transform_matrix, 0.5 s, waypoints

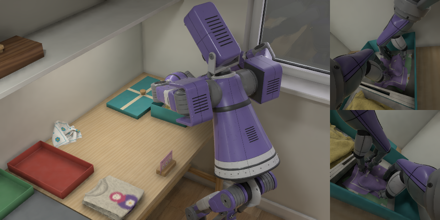R 599 -258 32, 3 1 -100, 89 45 3, 40, tips 15 19 125, 21 74 125, 4 74 125, -12 75 121. L 573 -187 38, -4 -17 -98, -91 41 -4, 0, tips 15 -37 125, 21 -51 126, 5 -51 126, -13 -47 122. Base. Camera -1077 965 1281, 72 -42 -55, -51 -86 0
right matrix: -0.450 0.892 0.031 0.599 0.893 0.450 0.012 -0.258 -0.003 0.033 -0.999 0.032; gripper: 0.040; thumb: 0.015 0.019 0.125; index: 0.021 0.074 0.125; middle: 0.004 0.074 0.125; ring: -0.012 0.075 0.121
left matrix: -0.414 -0.909 -0.040 0.573 -0.894 0.414 -0.171 -0.187 0.172 -0.035 -0.984 0.038; gripper: 0.000; thumb: 0.015 -0.037 0.125; index: 0.021 -0.051 0.126; middle: 0.005 -0.051 0.126; ring: -0.013 -0.047 0.122
base: 0.000 0.000 0.000

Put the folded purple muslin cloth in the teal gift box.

right matrix: -0.450 0.892 0.031 0.596 0.893 0.450 0.012 -0.255 -0.003 0.033 -0.999 0.031; gripper: 0.022; thumb: 0.015 0.028 0.125; index: 0.021 0.064 0.125; middle: 0.004 0.064 0.125; ring: -0.012 0.065 0.121
left matrix: -0.414 -0.909 -0.040 0.574 -0.894 0.415 -0.171 -0.187 0.172 -0.035 -0.984 0.038; thumb: 0.020 -0.074 0.108; index: 0.019 -0.029 0.116; middle: 0.005 -0.041 0.120
